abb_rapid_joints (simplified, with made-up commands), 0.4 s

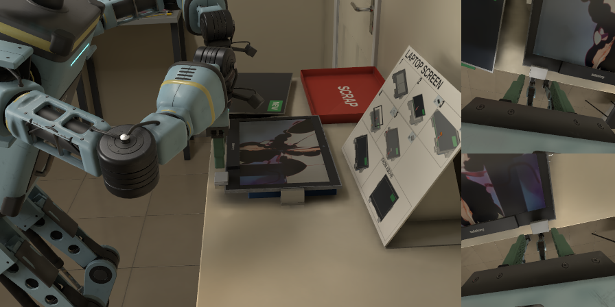R joints 100 36 -68 107 81 -106 68, 479 -161 97, -1 -1 -100, 0 -100 1, 52. L joints 128 34 -102 107 97 -82 71, 479 134 104, 1 0 -100, -1 -100 0, 52. Torso joints 406. Base. Camera 539 -1260 657, -3 89 -45, 100 1 -5
T_ROB_R: MoveAbsJ [100.2,35.8,-67.9,107.5,80.9,-106.3,67.6], v10, fine, tool0;
T_ROB_R: g_MoveTo 51.9;
T_ROB_L: MoveAbsJ [128.4,33.8,-102.2,106.8,97.3,-81.6,71.1], v10, fine, tool0;
T_ROB_L: g_MoveTo 52.4;
Set_torso [406.4];
Set_base [0.0,0.0,0.0];

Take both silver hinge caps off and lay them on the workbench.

T_ROB_R: MoveAbsJ [101.1,36.8,-69.9,107.8,81.3,-104.1,67.5], v30, fine, tool0;
T_ROB_L: MoveAbsJ [127.8,33.7,-102.6,106.8,96.6,-81.1,71.1], v30, fine, tool0;
T_ROB_L: g_MoveTo 52.8;
Set_torso [404.9];
Set_base [-0.1,0.0,0.0];
